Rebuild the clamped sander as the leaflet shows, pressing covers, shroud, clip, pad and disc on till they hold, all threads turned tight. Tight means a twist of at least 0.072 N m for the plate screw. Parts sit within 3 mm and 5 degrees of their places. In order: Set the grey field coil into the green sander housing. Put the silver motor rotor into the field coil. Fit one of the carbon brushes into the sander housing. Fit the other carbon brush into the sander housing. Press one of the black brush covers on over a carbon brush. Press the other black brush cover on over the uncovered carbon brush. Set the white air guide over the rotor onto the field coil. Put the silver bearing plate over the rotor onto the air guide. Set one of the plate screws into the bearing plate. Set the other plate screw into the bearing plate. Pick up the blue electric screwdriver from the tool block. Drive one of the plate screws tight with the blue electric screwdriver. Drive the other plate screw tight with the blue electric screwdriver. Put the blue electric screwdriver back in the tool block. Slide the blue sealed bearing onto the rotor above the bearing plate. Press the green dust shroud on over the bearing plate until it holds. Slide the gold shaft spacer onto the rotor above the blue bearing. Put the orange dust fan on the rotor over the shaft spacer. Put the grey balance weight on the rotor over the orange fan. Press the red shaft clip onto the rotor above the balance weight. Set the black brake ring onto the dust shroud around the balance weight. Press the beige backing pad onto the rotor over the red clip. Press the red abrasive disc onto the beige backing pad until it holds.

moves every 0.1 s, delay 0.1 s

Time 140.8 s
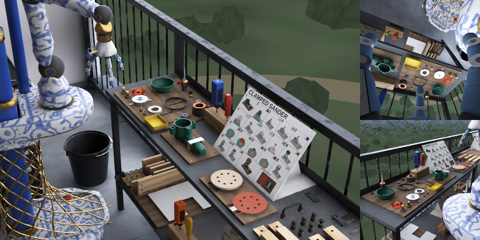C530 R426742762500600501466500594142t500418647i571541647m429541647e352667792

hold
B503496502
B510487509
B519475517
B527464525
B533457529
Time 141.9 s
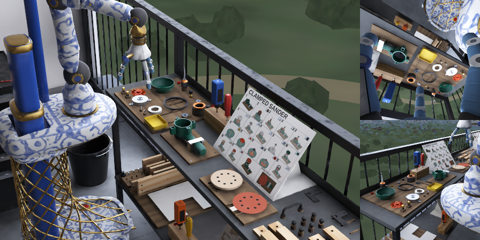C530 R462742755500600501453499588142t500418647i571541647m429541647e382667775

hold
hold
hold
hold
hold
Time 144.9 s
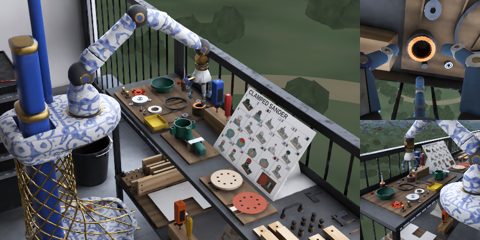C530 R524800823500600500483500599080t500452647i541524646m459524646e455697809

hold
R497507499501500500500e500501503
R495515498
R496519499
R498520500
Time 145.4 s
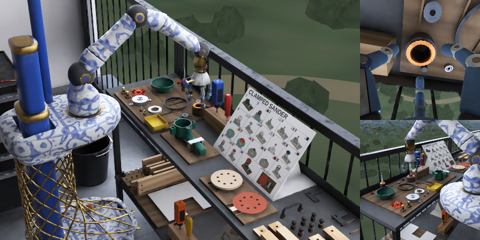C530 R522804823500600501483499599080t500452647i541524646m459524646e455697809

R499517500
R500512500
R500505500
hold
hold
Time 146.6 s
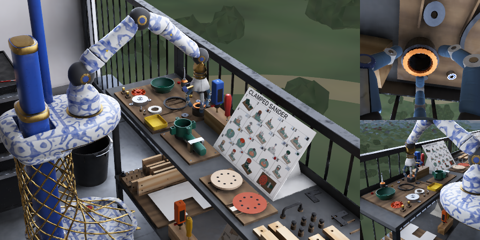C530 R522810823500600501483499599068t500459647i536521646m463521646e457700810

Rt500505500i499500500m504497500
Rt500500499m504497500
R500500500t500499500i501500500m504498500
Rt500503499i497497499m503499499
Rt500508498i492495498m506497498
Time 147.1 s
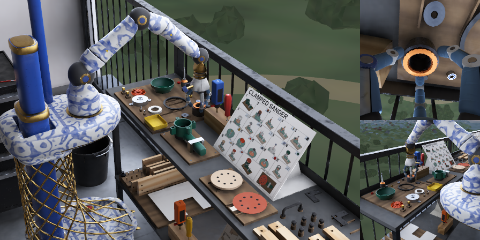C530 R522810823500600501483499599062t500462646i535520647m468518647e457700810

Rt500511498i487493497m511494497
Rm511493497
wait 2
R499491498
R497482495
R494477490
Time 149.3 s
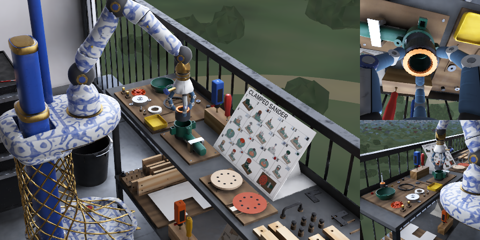C530 R503788770500600501483499598059t500464647i533520646m469518646e439678785

R500499500
hold
R500500500
R500504500
R501509500499500500500
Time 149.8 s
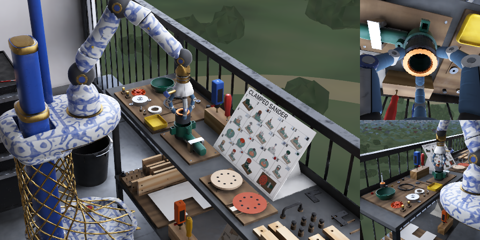C530 R503789770500600501483499599059t500464647i533520646m469518646e440678785

R501514501
R500516501
R499516500
R500514500
R500507500
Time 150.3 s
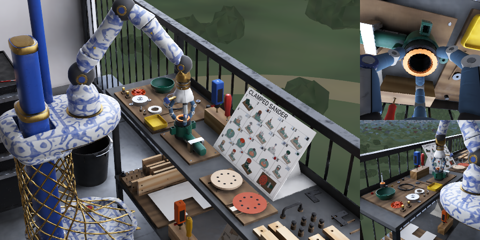C530 R503798770500600500483500599059t500464647i534520646m469518646e444681786

hold
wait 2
R500500500t500505499i494497499m506497499
Rt500499500i499500500m501500500
Ri501500500m499500500
Rt500498500i501501500m498501500
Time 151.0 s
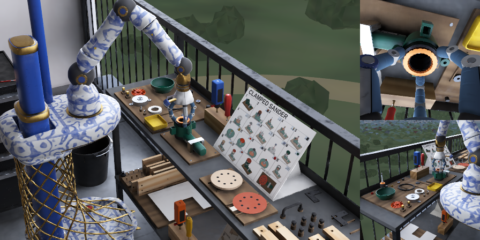C530 R503799770500600500483500599060t500462647i534521647m469519647e445682786

Rt500498500i502501500m497501500
Rt500494500i505503500m495503500
Rt500492500i506503500m493504500
Ri504502500
hold
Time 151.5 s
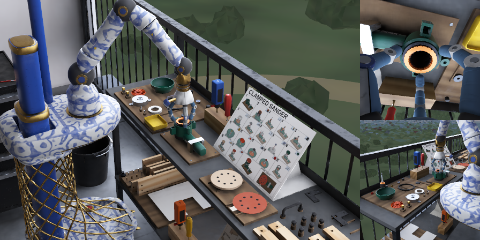C530 R503799770500600500483500599072t500456647i539523647m463521647e445682786

hold
R500497500
R500491500
R500484500
R500479500
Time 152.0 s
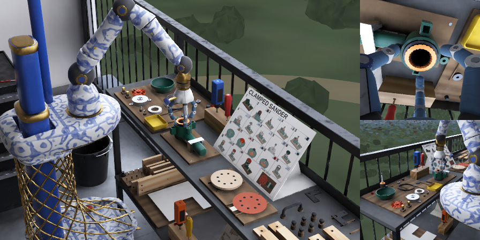C530 R503797770500600500483500599076t500454647i539523647m460523646e444681786

R500481500
hold
R500498500
hold
hold
R500498518t500506500i495497500m505497500
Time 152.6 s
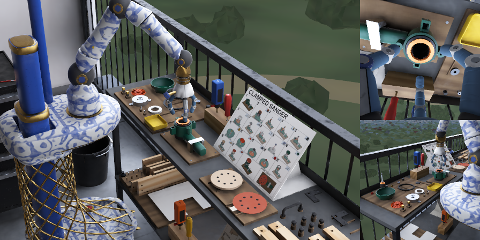C530 R503791770500600500483500599076t500454647i539523647m460523646e441679786

R501496536t500511500i491494500m510495500
R501495550t500512500i490494500m510494500
R501494555t500512500i490494500m510494500
R502494557t500513500i490494500m510494500
R502494558t500513500i490494500m510494500
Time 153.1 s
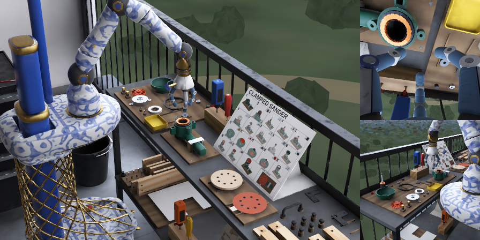C530 R503789788500600499483501599052t500467647i530517647m470517647e438678792

R502494558t500506500i490494500m510495500e497504523
R501494557t500505500i495497500m505497500e497505523
R501494557t500502500i499499500m501499500e499506522
R502494557t500506498i496498498m504497498e500508521
R502494557501500500500t500501500i498499500m502499500e501510522
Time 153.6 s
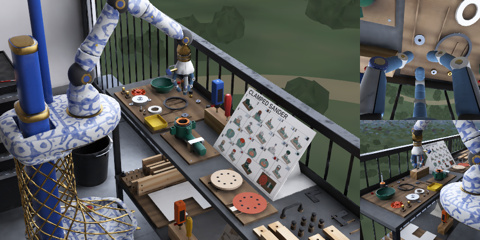C530 R504786819500600499483501599028t500479647i519511647m481511647e437680804

R502494558
R501494558
R501495557t500499500
R501494557
R502494557
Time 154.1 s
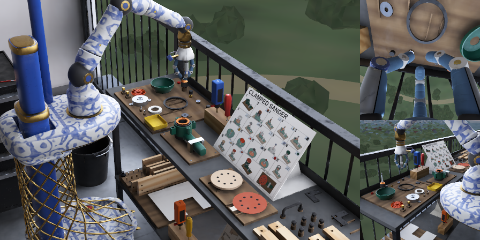C530 R505783849500600500483500599024t500480647i517510647m483510647e439687816

R502494557
R501495555
R500496547
R501497536
R500498520
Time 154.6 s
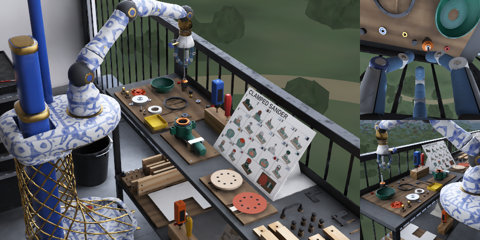C530 R505780877499600499483500599024t500480647i517510647m483510647e443700829

hold
hold
R501499499
hold
R500501500
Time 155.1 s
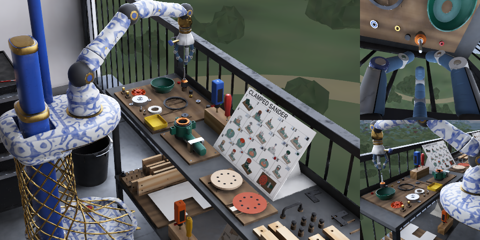C530 R505779883500600500483500598024t500480647i517510647m483510647e444703832

R499510499501500500500
R498520499502500499500
R498527499
R499529500
R500530500
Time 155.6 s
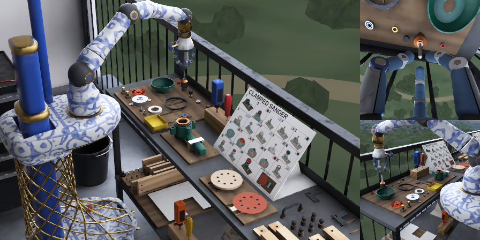C530 R505786882500600502483498598024t500480647i517510647m483510647e444703832

R501528500e502510507
R500522500
R500515500
R499508499
hold
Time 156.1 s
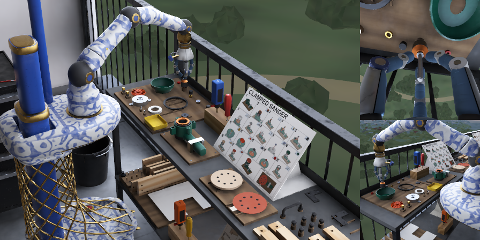C530 R505799882500600502483498599024t500480647i517510647m483510647e445708834

hold
hold
Rt500503500i497498500m503498500
Rt500505500i495497500m504497500
Rt500505500m505497500
Rt500505500i495497500m505497500
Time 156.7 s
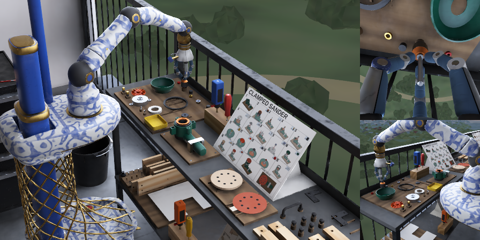C530 R505800882500600502483498599018t500483647i514508647m485508647e445708834

Rt500505500i495497500m505497500
Rt500505500i495497500m505497500
Rt500505500i495497500m505497500
Rt500503500m505497500
Rt500503498i495497497m505497497
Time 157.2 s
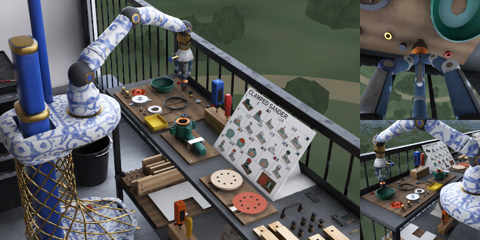C530 R505800882501600502483498599005t500489647i509505648m491505648e445708834

Rt500508495i488493492m511494492
Rt500513492i483490488m516491488
Rm516491489
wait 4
R500498500
hold
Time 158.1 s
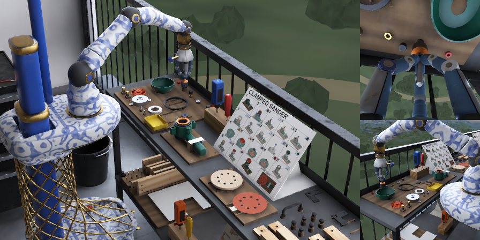C530 R505800882500600502483498599003t500490646i508505647m492504646e445708834

hold
hold
R500493500
R500486500
R500482500
R500481498
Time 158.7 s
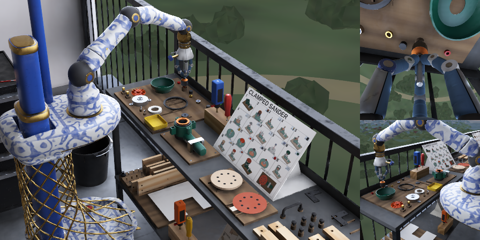C530 R505797882501600502483498598003t500490646i508505647m492504646e445707834

R500481491
R499482481
R499485466
R500488455
R499490448
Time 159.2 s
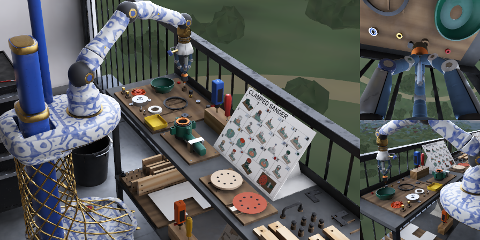C530 R505789875501600502483498598003t500490646i508505647m492504646e442699828

R499491446499500501500
R499491446
R499491445
R499491445e491482476
R499491445i484489489e492484478
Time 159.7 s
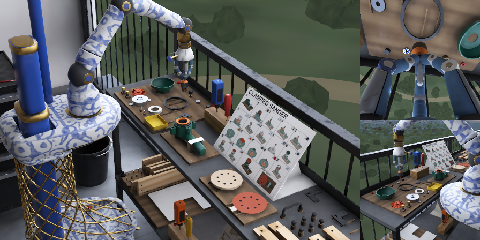C530 R504784847500600502483498598003t500490646i508505647m492504646e439686814

R499492445e493486477
R499492445e494488476
R499491445e494490477
R499491446e494491479
R499491445
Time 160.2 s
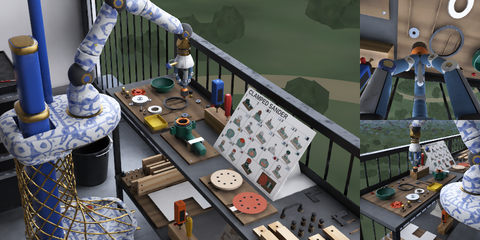C530 R504780818501600502483498598003t500490646i508504647m492504646e434678801

R499492445
R499491445
R499492445
R499492446
R499494448
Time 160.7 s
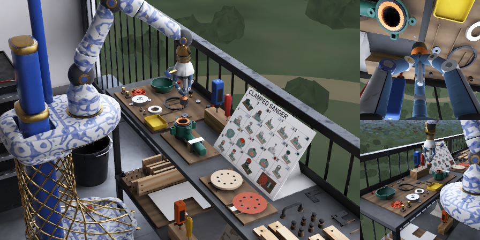C530 R504776789501600502483498598003t500490646i508504647m492504646e432675791

R499499457
R499504469
R499504484
hold
R500500500
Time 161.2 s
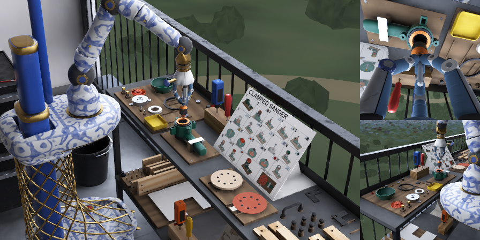C530 R503776770501600502483498598003t500490646i508504647m492504646e433675785

hold
hold
hold
R500504501500500502500
R500511501
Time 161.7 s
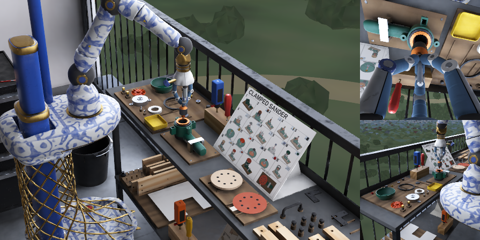C530 R503776770501600501483499598003t500490646i508504647m492504646e434675785

R500517501
R499520500
R499521500
R500520500
R500517499
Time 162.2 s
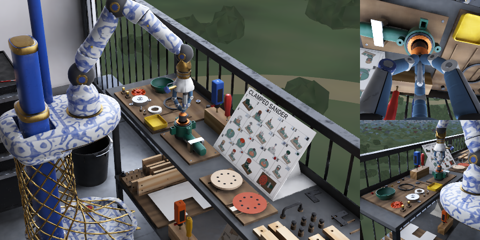C530 R503785770499600502483498598003t500490646i508504647m492504646e439678785

R500515500
R500514500
R500512500e508505503
R500506500e505503503
Re502502502
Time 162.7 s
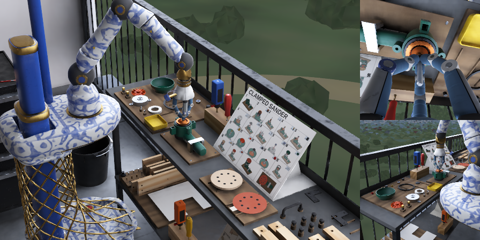C530 R503794770499600501483498599003t500490646i508504647m492504646e443680786

R499499500500500500500
hold
hold
hold
R500500499t500506497i492494495m508496496
Rt500501500i499500500m501500500
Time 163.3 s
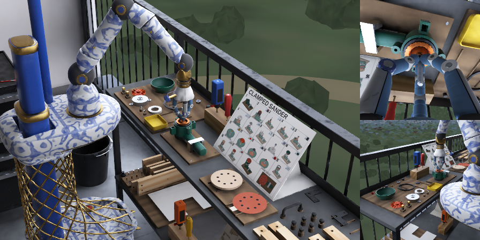C530 R503794770499600502483498598003t500490646i508504647m492504646e444681786

Rt500499500i501500500m499500500
Rt500498500i501501500m499501500
Rt500498499i502501499m498501499
Rt500497499i502501499m498501499
Rt500492500i508505500m492505500
Ri507504500
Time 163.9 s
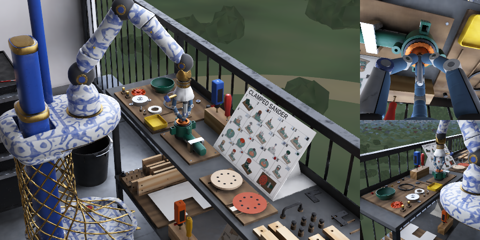C530 R503794770499600501483498599009t500487646i511506647m490505646e444681786

hold
Rt500499500
R500496500
R500491500
R500482500
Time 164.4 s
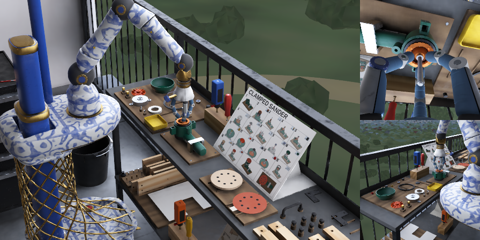C530 R503794770499600501483498599024t500480646i517510647m483510647e443680786

R500474500
R501468500
R500468501
R500475501
R500488500
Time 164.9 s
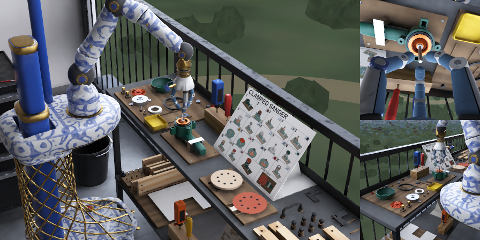C530 R503781770499600502483498598024t500480646i517510647m483510647e437676785

hold
hold
hold
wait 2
R500501500
hold
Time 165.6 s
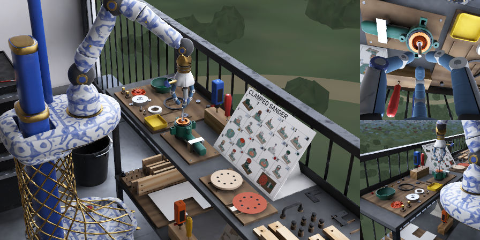C530 R503778770499600502483498598024t500480646i517510647m483510647e435676785

hold
hold
R492495512t500499500i501501500m499501500
R483492526500499500500
R475496537500498500500
R472503542500497500500
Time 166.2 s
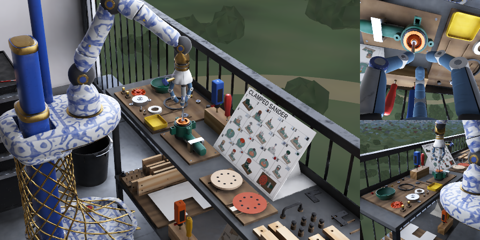C530 R500776775499600502482498598026t500480646i518510647m482510647e431674786

R471508545500497500500
R470510545501496500500
R469512544501496501500
R469512543500496501500
R468513543500496500500
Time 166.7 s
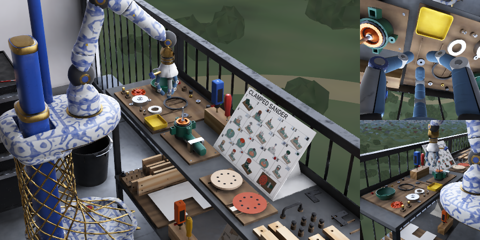C530 R484780798499600501476498597026t500479646i518511647m482511647e420670789

R468513543501495500500
R468514542501495500500
R468514542500495500500
R468514542500495500500
R468514542501495501500
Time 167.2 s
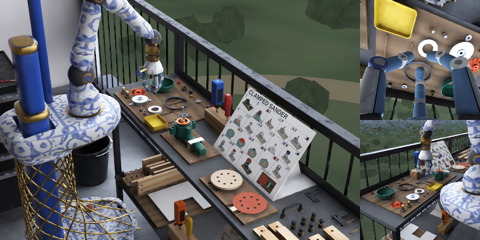C530 R467788820499600500468499595026t500479646i518511647m482511647e415669793

R468515542501495501500
R468515542501495500500
R468515542501495500500
R468514542501495500500e497507526
R468514542500495500500
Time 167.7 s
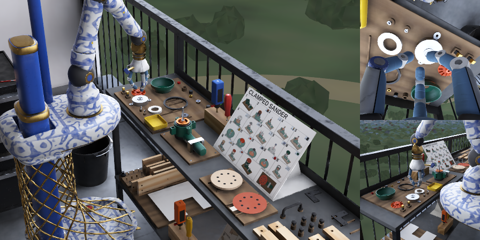C530 R450796842499600500460499592026t500479646i518511647m482511647e415671803

R468514541500495500500
R474512534501496501500
R481509525501497501500
R490504513
R496501505501499500500
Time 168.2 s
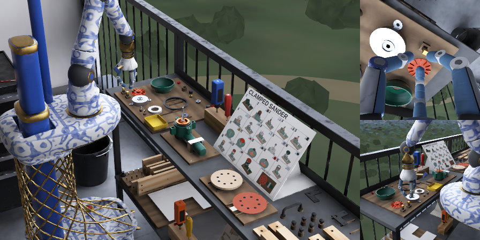C530 R436802860499600500453500588026t500479646i518511647m482511647e414676816

hold
hold
R500511497
R500522496500499499500
R500524497
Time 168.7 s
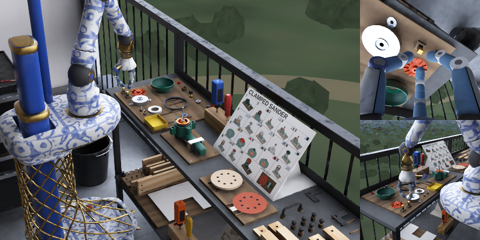C530 R435804861499600501452499588026t500479646i518511647m482511647e414677817

R500517499
R500509500
hold
hold
hold
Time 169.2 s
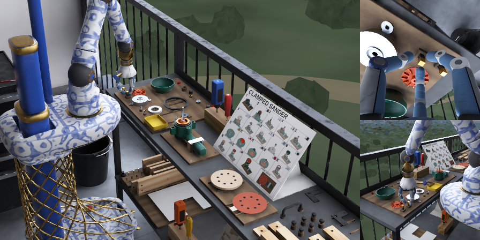C530 R435812861500600501451499587026t500479646i518511647m482511647e416680822

Rt500502500i498498500m503498500
Rt500504500i496497500m505497500
Rt500504500i496497500
Rt500504501i495498500m505497500
Rt500504501i495498500m505497500
Rt500505500i495498500m505497500
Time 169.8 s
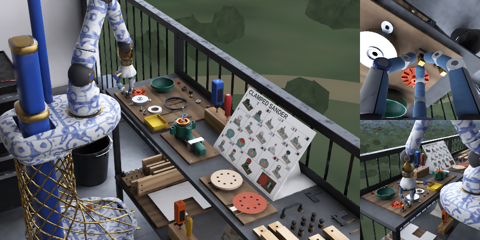C530 R435812861500600501451499587015t500484647i514508647m487508647e416680822

Rt500506500i495497500m505497500
Rt500506499i500500499m501500499
Rt500506500i500500499
Rt500501499i496498498m504498498
Rt500503498i491495496m509495496
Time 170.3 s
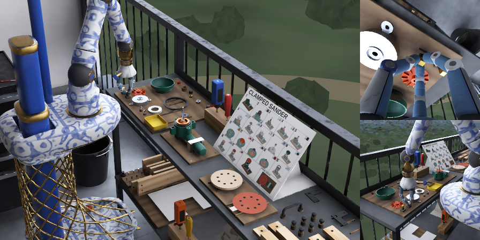C530 R435812861500600501451499587008t500492647i513507647m488507647e416680822

Rt500505496i487493494m513493494
Ri488495495
Rm511496495
Ri489497495
Rt500505498
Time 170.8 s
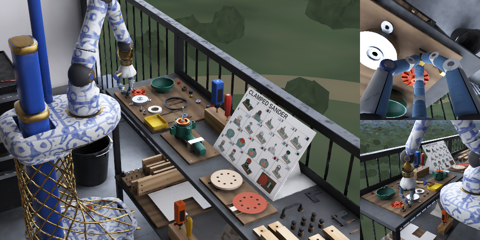C530 R435812861500600501451499587005t500492646i511505647m490504647e416680822

hold
hold
R500497499
R500493500
R500491500
